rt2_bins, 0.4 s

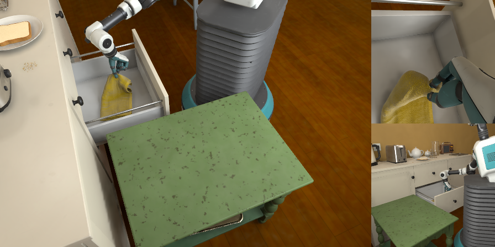R 396 -461 487, 34 4 -94, -94 4 -34, 0, tips 9 35 125, 17 49 125, 6 45 63, -10 43 56, -22 42 51. Camera 1096 311 1383, -53 -29 -80, -48 88 0

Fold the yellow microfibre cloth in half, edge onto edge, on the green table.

0 128 128 128 128 128 128 255 128 128 128 128 128 128 128 128 128 128 128 128 128 128 128
